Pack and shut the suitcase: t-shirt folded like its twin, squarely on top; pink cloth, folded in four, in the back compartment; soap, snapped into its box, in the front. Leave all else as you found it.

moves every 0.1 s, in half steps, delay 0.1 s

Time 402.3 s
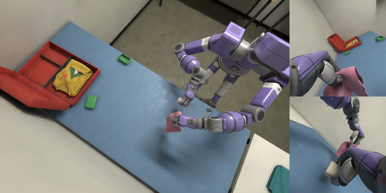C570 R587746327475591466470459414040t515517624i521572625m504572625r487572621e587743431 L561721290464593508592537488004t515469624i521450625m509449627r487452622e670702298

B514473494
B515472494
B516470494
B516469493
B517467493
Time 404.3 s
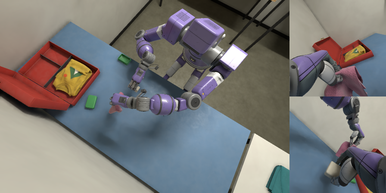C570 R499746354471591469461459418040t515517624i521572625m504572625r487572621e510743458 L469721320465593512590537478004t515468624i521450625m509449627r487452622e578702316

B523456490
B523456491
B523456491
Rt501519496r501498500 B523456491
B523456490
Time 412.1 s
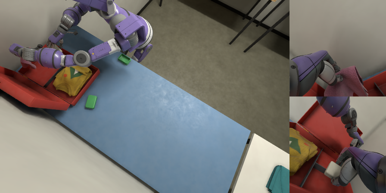C570 R354746423466591475446459426040t515517624i521572625m504572625r487573622e386743523 L311729401461590521582544463004t516468624i521450626m509449627r487452622e422702377

L493538505502500505500e498514508
L496538503502500505500e497512505
L497532501e499510506
L505526496501502503500e504512497
L514524492e510516482
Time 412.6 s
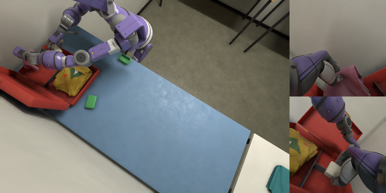C570 R354746423466590474446459427040t515517624i521572625m504572625r487572622e386743523 L309738402458588523580548464004t516468624i521450626m509449627r487452622e421705380

L522518485500504500500e519516469
L529516480499504497500e524516465
L532518479499504497500e522516464
L529516480499504497500
L527520483499504497500
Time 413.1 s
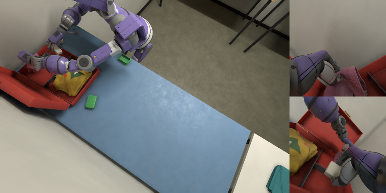C570 R354746423466590474446459427040t515517624i521572625m504572625r487572622e386743523 L315743398459588524579548462004t516468624i521450626m509449627r487452622e426709373

L525518484499504497500
L524520486497504496500
L525522484497504496500
L526522487499504497500
L524522486499504497500
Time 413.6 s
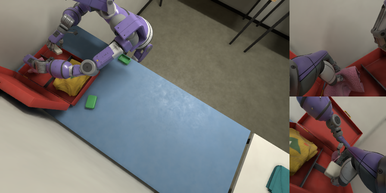C570 R354746423466591475446459426040t515517624i521572625m504572625r487572622e386743523 L321748394462589524579545458004t516468624i521450626m509449627r487452622e431712367

L522522485
L522524485499502497500
L521524486499502497500
L521524486497502496500
L522526489
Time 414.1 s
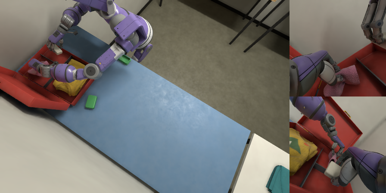C570 R354746423466591475446459426040t515517624i521572625m504572625r487572622e386743523 L327754390464590524579543456004t516468624i521450626m509449627r487452622e436716363

L521526486499502497500
L520526488499502497500
L519524490497502496500
L516520491497502496500
L514516492
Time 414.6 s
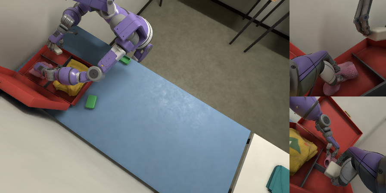C570 R354746423466591475446459426040t515517624i521572625m504572625r487572622e386743523 L333761387467592523580540454004t516468624i521450626m509449627r487452622e439719361

L511516492499502497500e507500495
L510514494
L507510495
L506508497
L504506497
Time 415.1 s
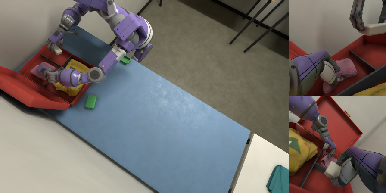C570 R354746423466591475446459426040t515517624i521572625m504572625r487572622e386743523 L335764385469592522580538453004t516469624i521450626m509449627r487452622e441720360

hold
hold
hold
Lt503468487i497519491m496511494
L499498502t501480493i499507496m496502496r499492501
L499496502t500500498i500488500m498487499r499479502
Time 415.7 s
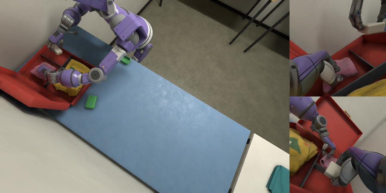C570 R354746423466591475446459426040t515517624i521572625m504572625r487572622e386743523 L336765385469592522580538453004t516469624i522450626m507449627r487452622e442720360

L497494501t500511500i500480500m500479499r500479500
L497494501t500514500i499481500m500481499
L497494501t500513501i499483499m500487499r501492498
L499494502t500505500i499493499m500496499r501494499
L499494502t500500501i500499499m500499500
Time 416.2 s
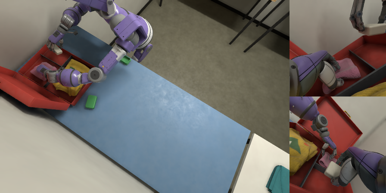C570 R354746423466591475446459426040t515517624i521572625m504572625r487572622e386743523 L335764385469592522580538453038t515480624i521428626m504427625r487430622e441719360

L499492502t500498500i500502500r500498500
L498490499
L501484498
L501476498
L504466497
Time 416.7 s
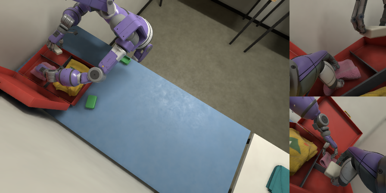C570 R354746423466591475446459426040t515517624i521572625m504572625r487572622e386743523 L335762385469592522580538453038t515480624i521427625m504426625r487426621e441718359

L505456498
L509448496
L510446494e510464478
L513448493
L513452493
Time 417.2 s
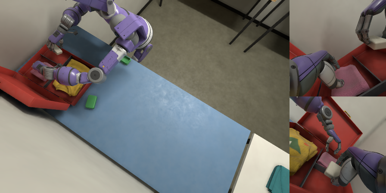C570 R354746423466591475446459426040t515517624i521572625m504572625r487572622e386743523 L337750385469593522580538453038t515479624i521427625m504426625r487426621e443712355

L510472494
hold
L500500500
hold
L502500501t500504500i500496500m500497500r500497500
L511498497499498497500t500509500i500491500m500491500r500491500
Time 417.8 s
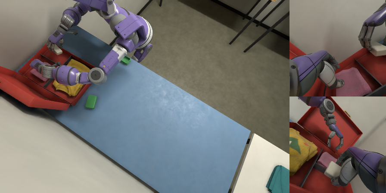C570 R354746423466591475446459426040t515517624i521572625m504572625r487572622e386743523 L339744383469593522580538453038t515479624i521427625m504426625r487426621e445708352

L522498494497498496500t500514500i500486500m500486500r500486500
L536496488497496496500t500517500i500483500m500484500r500483500
L552494485497494496500t500517500i500484500m500485500r500485500
L565494476494494494500t500511500r500490500
L574494472493494492500
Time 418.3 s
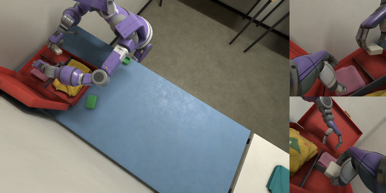C570 R354746423466591474446459426040t515517624i521572625m504572625r487572622e386743523 L346743381471594520582535455076t515498624i521407625m504408625r487407622e451706347

L582496467493492492500e574470461
L583496465495490493500e576470464
L585496462496490491500e578474470
L582498463494492490500e576482478
L581498460495492488500e576482482
